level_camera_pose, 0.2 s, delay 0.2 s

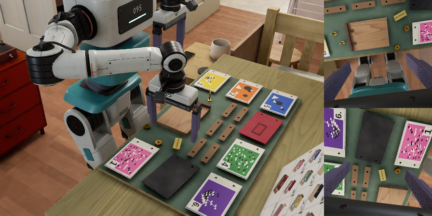R 43 666 823, 4 99 14, -85 -4 52, 128. L 32 565 1089, 0 100 0, -54 0 -84, 128. Base. Camera 844, 1 58 81, 100 -1 0
R511667456504599514415496552128 L508641522500600500446500416128 B500500500

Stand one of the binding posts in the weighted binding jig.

R513666451501600502422499562128
